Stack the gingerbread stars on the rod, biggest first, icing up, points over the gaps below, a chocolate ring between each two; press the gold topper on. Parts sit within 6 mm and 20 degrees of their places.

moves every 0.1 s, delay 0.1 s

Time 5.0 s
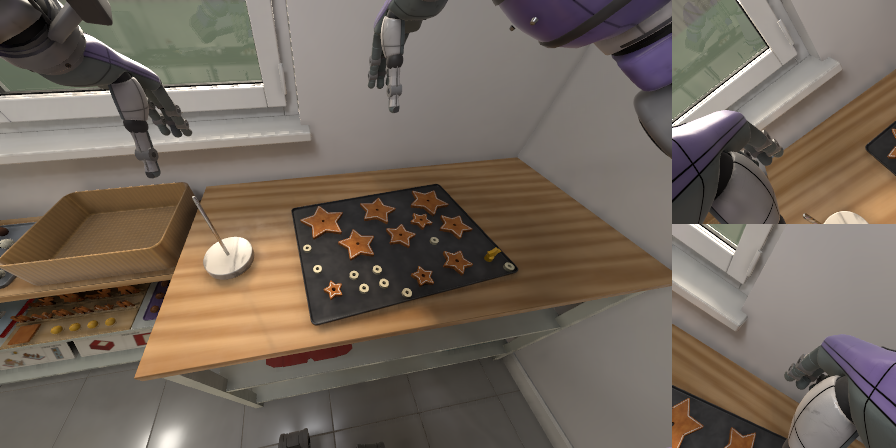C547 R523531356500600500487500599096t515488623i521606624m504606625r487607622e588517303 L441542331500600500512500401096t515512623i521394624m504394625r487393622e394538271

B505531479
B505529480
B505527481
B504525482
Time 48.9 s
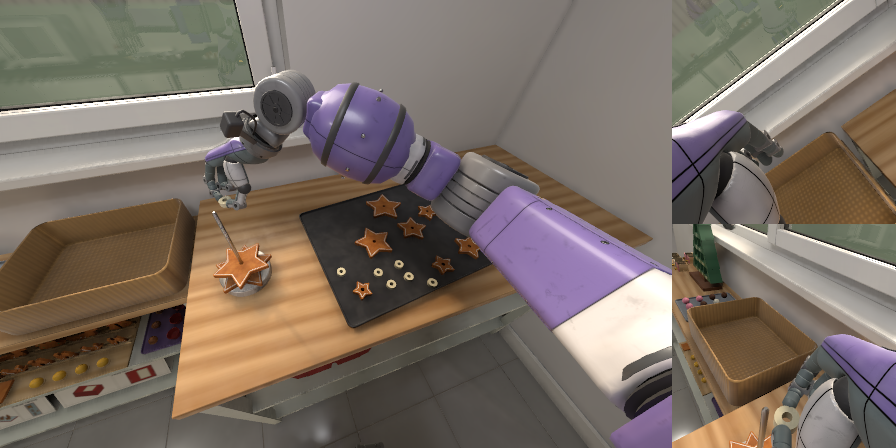C547 R452571330477591466418500557008t518530607i518561608m506544566r490541560e551550311 L380542313500600500529500404096t515512623i521394624m504394625r487393622e377529224

hold
hold
R490500496
R481501492
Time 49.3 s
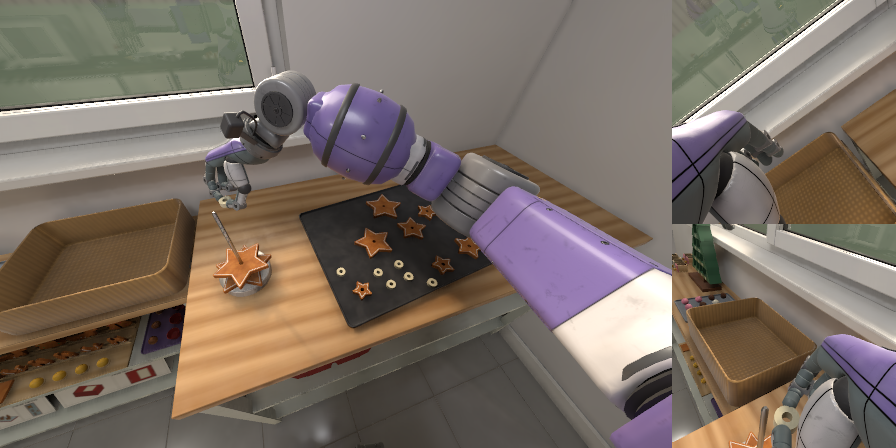C547 R452571330476591467418500557008t518530607i518561608m506544566r490541560e552550311 L380542313500600500529500404096t515512623i521394624m504394625r487393622e377529224

R483503493
R491504496
R498506499
R500508500
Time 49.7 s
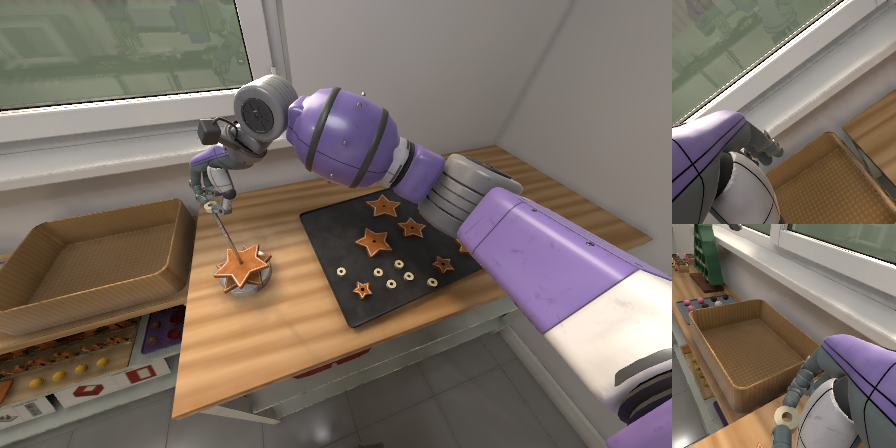C547 R446572328477591467418500557008t518530607i518561608m506544566r490541560e547550311 L380542313500600500529500404096t515512623i521394624m504394625r487393622e377529224

R500512500
R500517500
R500527500e503510497
R501535500
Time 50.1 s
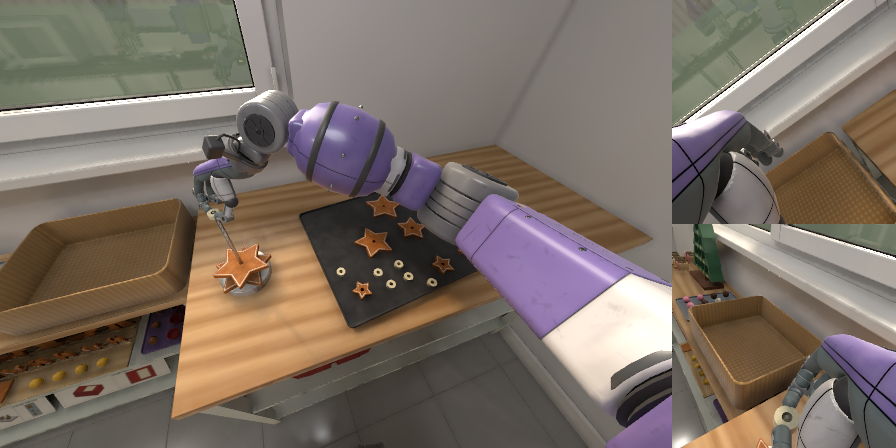C547 R445578328476591467418500557008t518530607i518561608m506544566r490541560e547554310 L380542313500600500529500404096t515512623i521394624m504394625r487393622e377529224

R501539500
R500541500
R500540500
R500540500
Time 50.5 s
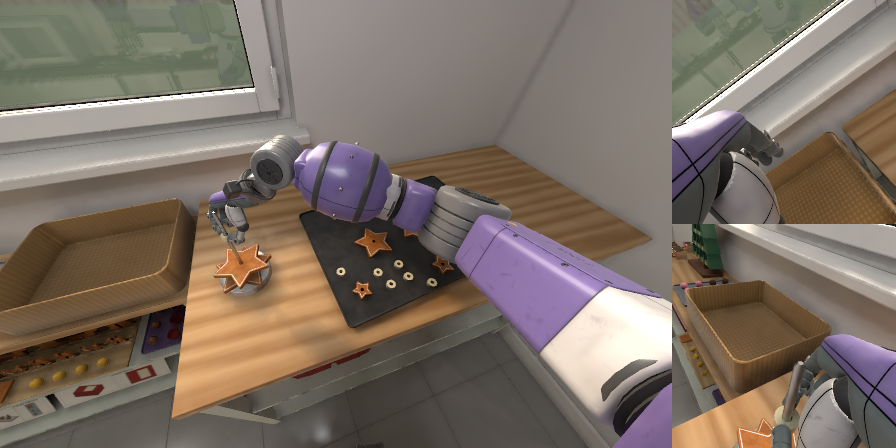C547 R445595328476591466418500557008t518530607i518561608m506544566r490541560e548561308 L380542313500600500529500404096t515512623i521394624m504394625r487393622e377529224

R500540500
R500537500
R500526500
R500516500t500501499i500497499
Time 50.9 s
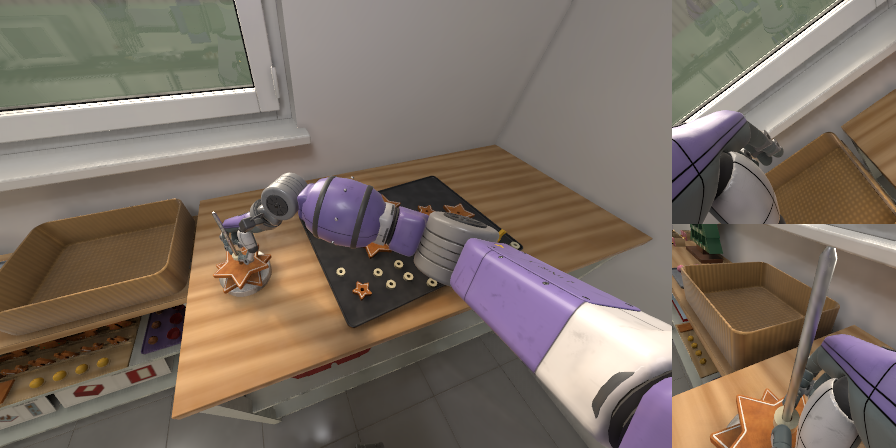C547 R445612328476591466418500557008t518530607i518561608m506544566r490541560e547570304 L380542313500600500529500404096t515512623i521394624m504394625r487393622e377529224

R500507500i500499500
Rt500499500i500501500
Rt500498500i500501500
Rt500497500i500502499
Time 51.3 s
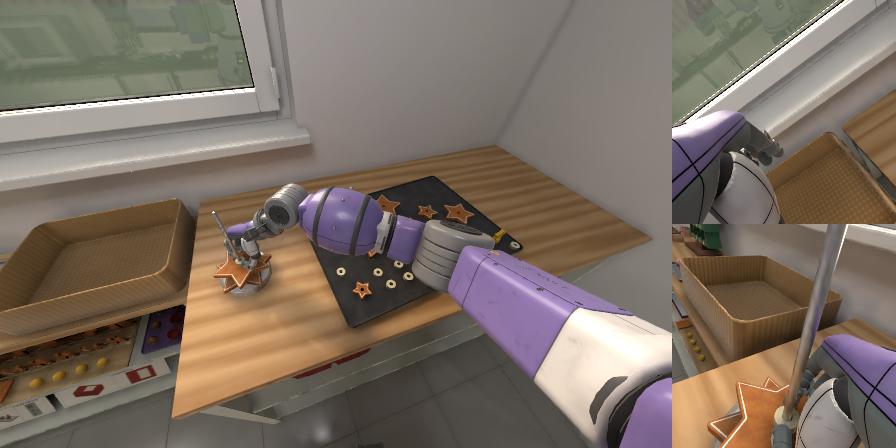C547 R445616328476591467418500557008t518530607i518562609m506544566r490541560e546572302 L380542313500600500529500404096t515512623i521394624m504394625r487393622e377529224

Rt500497500i500502499
Rt499495500i499507499m500500501r500500501
Rm500500504r500499503
Rt499498500m500500506r500499505
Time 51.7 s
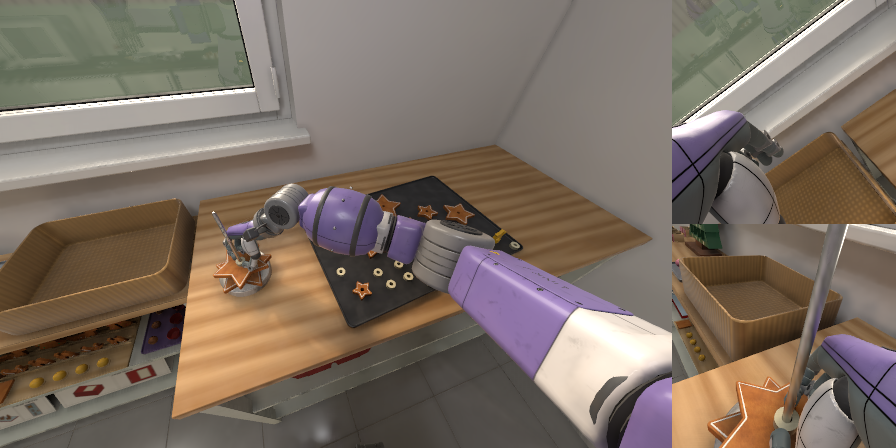C547 R445616328476591467418500557014t518526607i518565608m506544567r490541560e546572302 L380542313500600500529500404096t515512623i521394624m504394625r487393622e377529224

R500499500m500500506r500499505
R503491504
R507480510e506487508
R516479521500501500500m500500501r500500501
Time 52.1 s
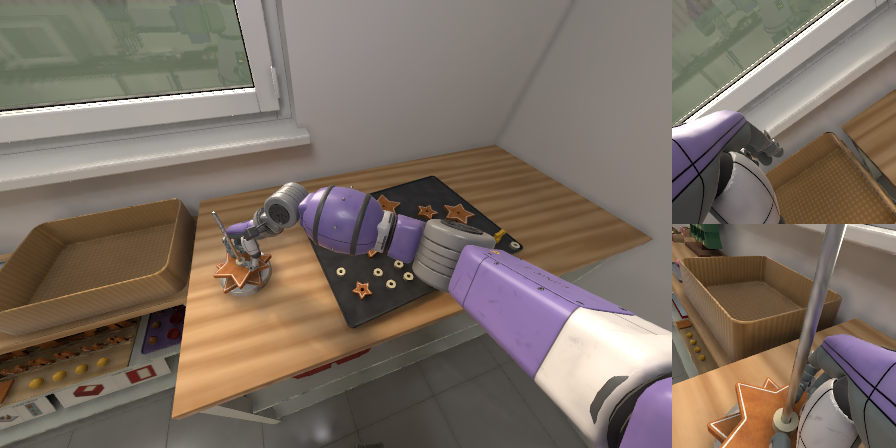C547 R446614328476591467418500557018t517523607i517570608m506544573r490540565e547571303 L380542313500600500529500404096t515512623i521394624m504394625r487393622e377529224

R527485532500502500500t500499500i500501500
R536493535500506500500t499494500i499507500
R541497533500510500500t498488505i498512505
R543501526500514500500t498485512i498516514
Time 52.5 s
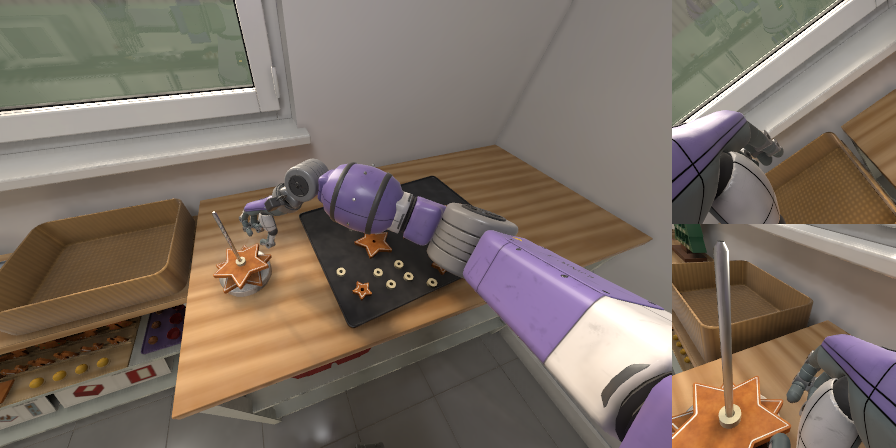C547 R457608341475591468421500561021t516522607i517572608m506544574r490540566e554566305 L380542313500600500529500404096t515512623i521394624m504394625r487393622e377529224

R546503521500517500500t499486516i499512516
R546504518500517500500t501490512e538499492
R546504518500518500500t502496506i501503505
R545504518500518500500
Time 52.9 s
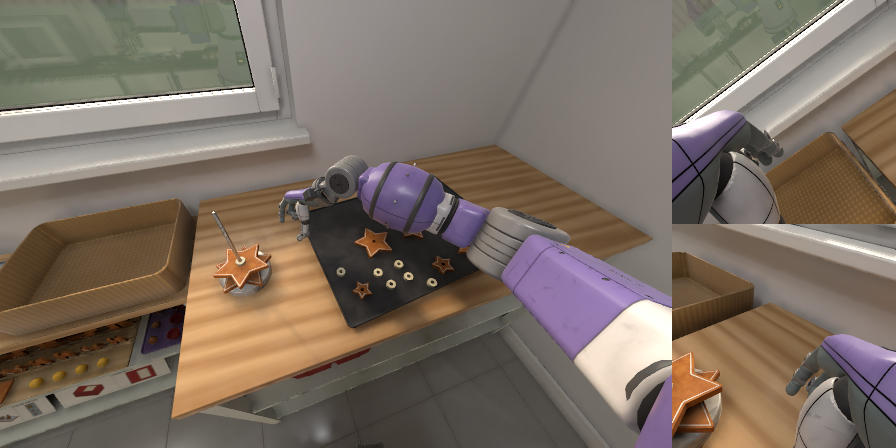C547 R476608351468591475437500578046t515505622i515589624m506544574r490540566e570566303 L380542313500600500529500404096t515512623i521394624m504394625r487393622e377529224

R545505518500518499500t501499501
R546504519500518499500
R545504518500518500500t498499500
R546504518500518500500
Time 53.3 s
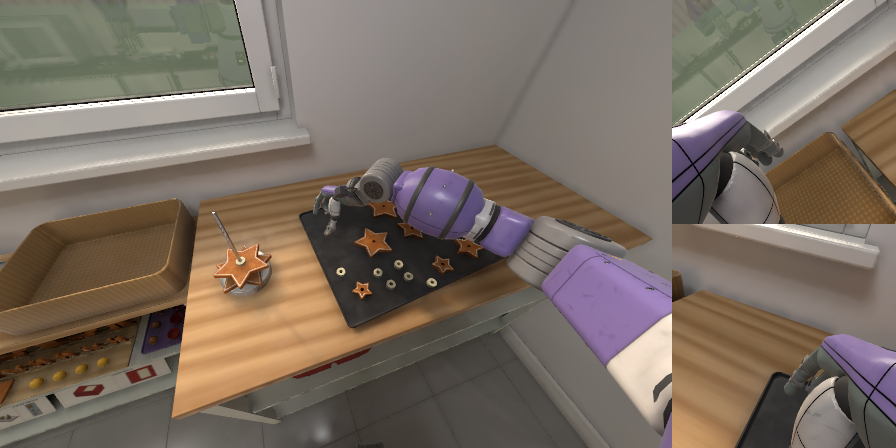C547 R496610359463592484461500592049t517503624i515591626m506544574r490540566e583567298 L380542313500600500529500404096t515512623i521394624m504394625r487393622e377529224

R544504517500517500500e521497489
R544504518500518500500e519496490
R544504518500518500500
R545504518500518500500
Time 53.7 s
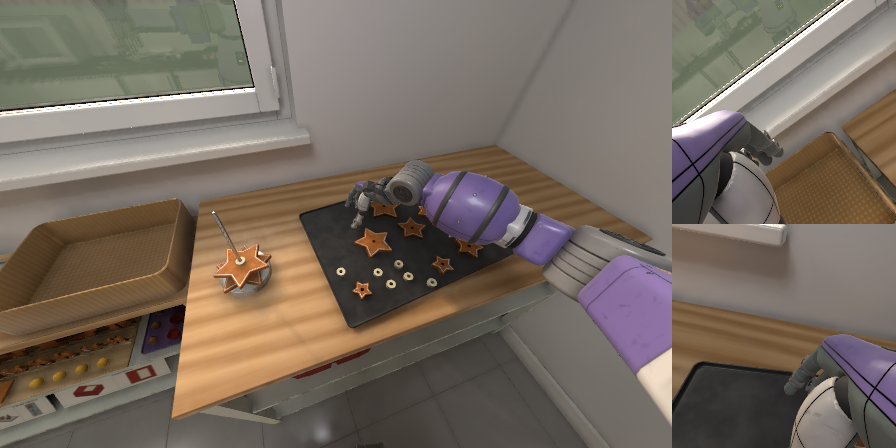C547 R516612368459591495488500599049t515503624i515591626m506544574r490540566e592566292 L380542313500600500529500404096t515512623i521394624m504394625r487393622e377529224

R545504517500518500500
R545505518500518499500
R544504518500518499500
R540504516500516500500
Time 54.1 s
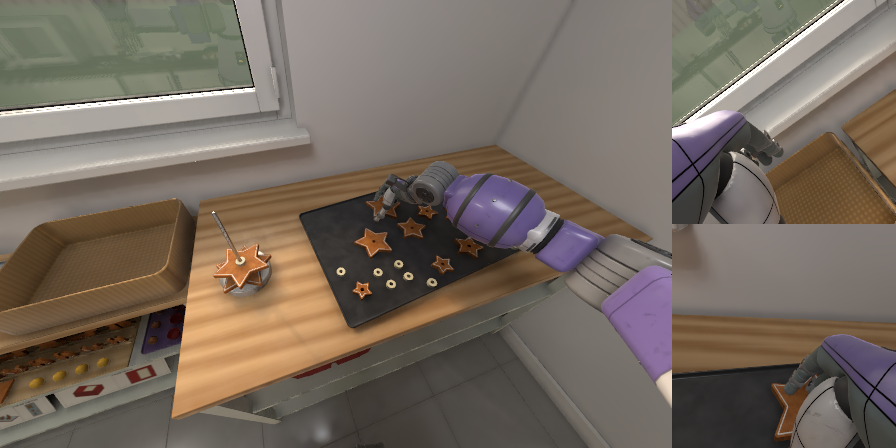C547 R536614376460591506515500599049t515503624i515590626m506544574r490540566e597566288 L380542313500600500529500404096t515512623i521394624m504394625r487393622e377529224

R534503514500514500500e504497498
R522502509500509500500
R509500503
hold
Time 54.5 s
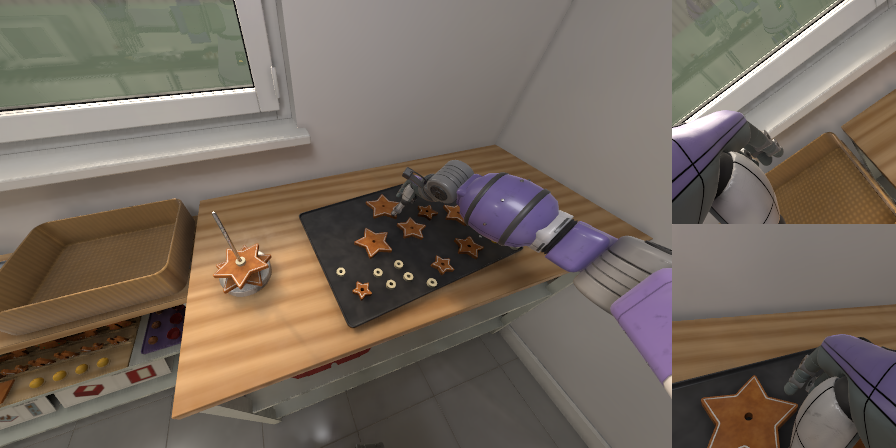C547 R550615382461591514535500594049t515503624i515590626m506544574r490540566e599565287 L380542313500600500529500404096t515512623i521394624m504394625r487393622e377529224

R499500500500500499500
hold
hold
R495504505
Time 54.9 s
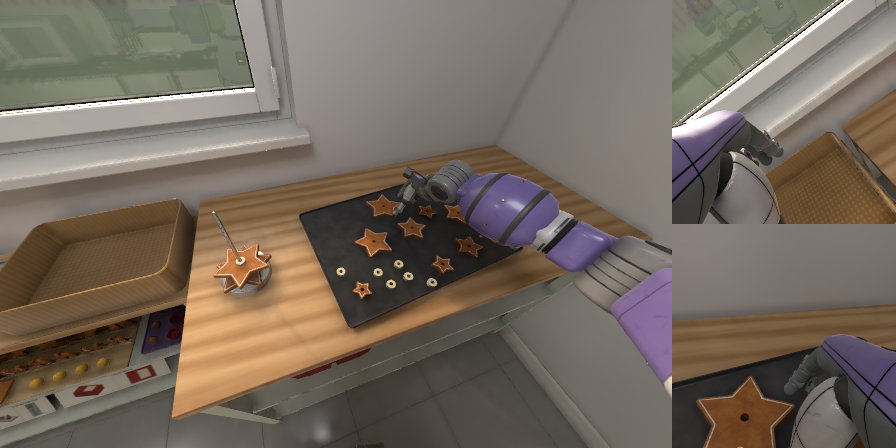C547 R551615382462591514535500594049t515503624i515590626m506544574r490540566e599565287 L380542313500600500529500404096t515512623i521394624m504394625r487393622e377529224

R488509512
R487513514
R491514509
R496514504
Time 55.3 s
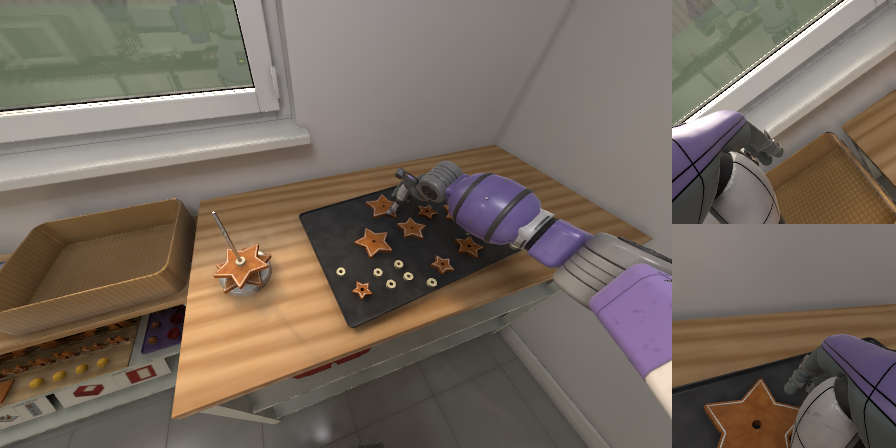C547 R547618386462591514535500594049t515503624i515590626m506544574r490540566e594567290 L380542313500600500529500404096t515512623i521394624m504394625r487393622e377529224

R498514501
R498511500t501504496i500496495
R498507501t500505492
R498507501t500506493i500496492
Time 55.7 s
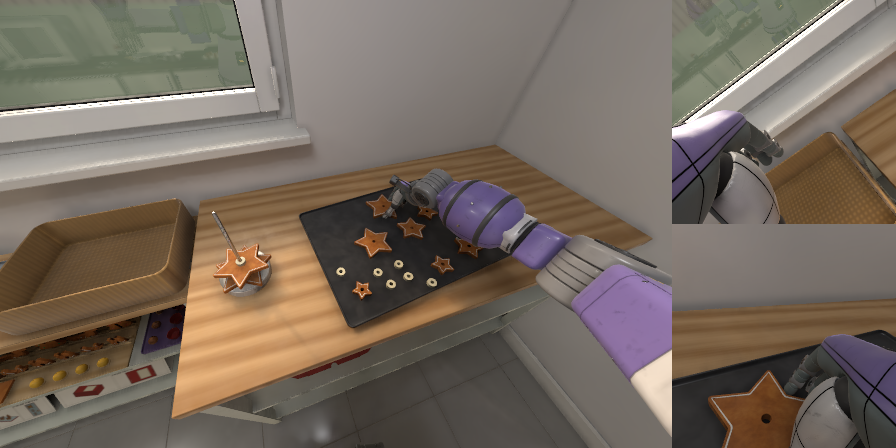C547 R545624388462591514535500594049t515503624i515589625m506544574r490540566e590569291 L380542313500600500529500404096t515512623i521394624m504394625r487393622e377529224

R499507501t499505493i500496492
R499505500t500504498i500498500
Rt500507500i500494503m500500499r500500499
Rt500510501i501490504m500500497r500500497
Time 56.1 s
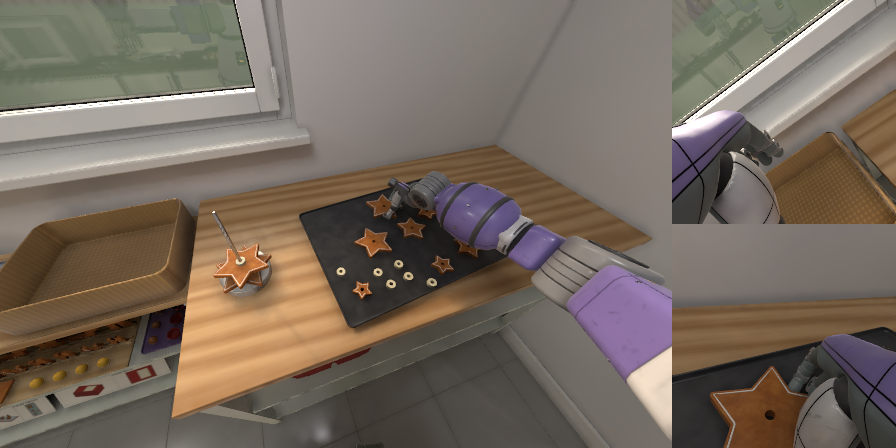C547 R545626388462591514535500594042t516508615i515586616m506544574r490540566e589570292 L380542313500600500529500404096t515512623i521394624m504394625r487393622e377529224

Rt500512500i501488501
Rt500512499i501488499m500500497r500500497
R498497499m500500497r500500497
R498485499t501512498m500500497
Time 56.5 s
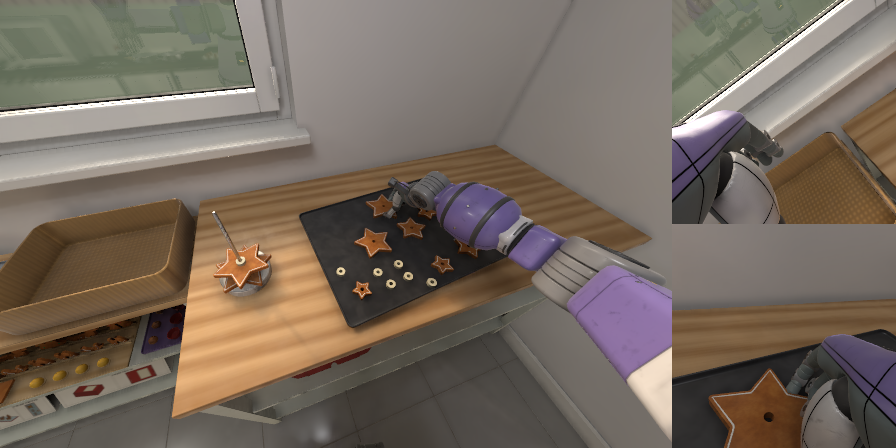C547 R545625388462591515535499594040t515509617i515585620m506544571r490540563e590570292 L380542313500600500529500404096t515512623i521394624m504394625r487393622e377529224

R490472497500495501500m500500497r500500497
R479466491500488500500e508484504
R470468487500484500500t500510498m500500497r500501497
R466473486500482500500
